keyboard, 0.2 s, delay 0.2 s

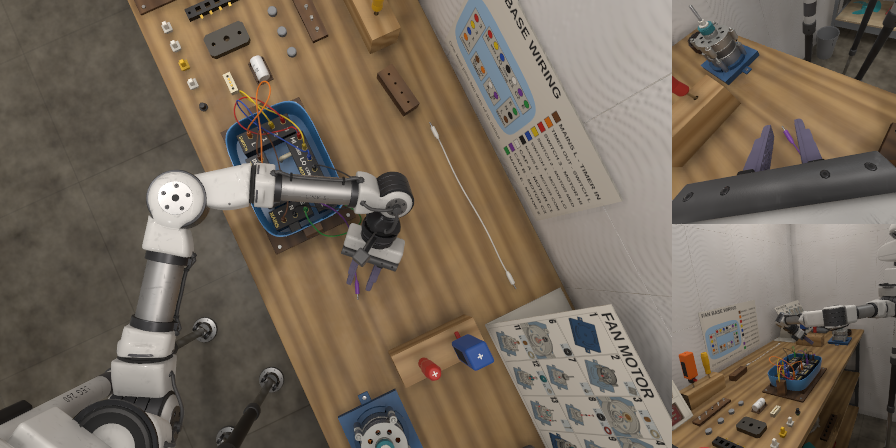R 53 995 -27, -23 69 -69, -95 1 31, 30. Base. Camera 1943, 0 100 9, 100 0 0

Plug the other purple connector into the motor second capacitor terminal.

> f21 s2 k1
